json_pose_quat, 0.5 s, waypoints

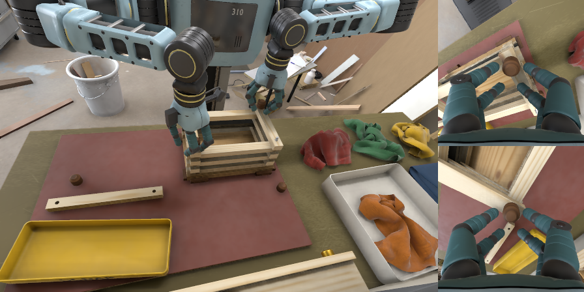R 461 -130 165, 0 0 -100, 86 51 0, 35, tips 19 -26 131, 19 25 131, -19 18 130, -19 -18 130. L 323 102 164, 0 0 -100, 44 90 0, 35, tips 18 26 131, 19 -25 131, -19 -18 129, -19 18 129. Base. Camera 790 -162 551, -62 20 -76, 17 98 12
{"right": {"position": [0.461, -0.130, 0.165], "rotation": [0.001, -0.495, -0.869, -0.001], "gripper": 0.035, "thumb": [0.019, -0.026, 0.131], "index": [0.019, 0.025, 0.131], "middle": [-0.019, 0.018, 0.130], "ring": [-0.019, -0.018, 0.130]}, "left": {"position": [0.323, 0.102, 0.164], "rotation": [0.000, -0.224, -0.975, 0.001], "gripper": 0.035, "thumb": [0.018, 0.026, 0.131], "index": [0.019, -0.025, 0.131], "middle": [-0.019, -0.018, 0.129], "ring": [-0.019, 0.018, 0.129]}, "base": [0.000, 0.000, 0.000]}

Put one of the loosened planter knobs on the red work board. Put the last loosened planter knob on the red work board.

{"right": {"position": [0.440, -0.130, 0.166], "rotation": [0.001, -0.894, -0.448, -0.001], "gripper": 0.034, "thumb": [0.018, -0.025, 0.131], "middle": [-0.019, 0.024, 0.131], "ring": [-0.019, -0.025, 0.131]}, "left": {"position": [0.304, 0.090, 0.164], "rotation": [0.001, -0.727, -0.687, 0.000], "gripper": 0.034, "thumb": [0.018, 0.025, 0.131], "index": [0.019, -0.026, 0.131], "middle": [-0.019, -0.024, 0.131], "ring": [-0.019, 0.024, 0.131]}}
